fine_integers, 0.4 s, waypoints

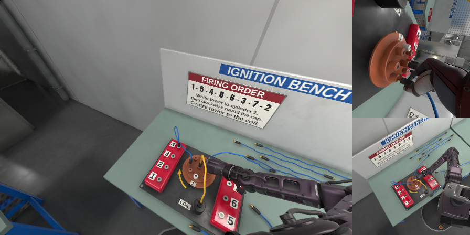R 392 -248 943, 78 -19 -59, 18 98 -7, 4, tips 13 28 104, 13 51 105, 6 38 52, -8 36 46, -18 35 42. Base. Camera 128 -21 1568, 68 -15 -71, -22 -98 0
39250,-24780,94346,1681,22067,-1747,354,1295,2800,10441,1301,5067,10492,576,3760,5215,-844,3596,4639,-1847,3511,4245,0,0,0

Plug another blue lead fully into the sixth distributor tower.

39174,-24996,93716,1682,22083,-1754,29,1703,5941,8827,1909,2065,8795,572,3765,5211,-860,3549,4670,-1816,3511,4241,6,25,4
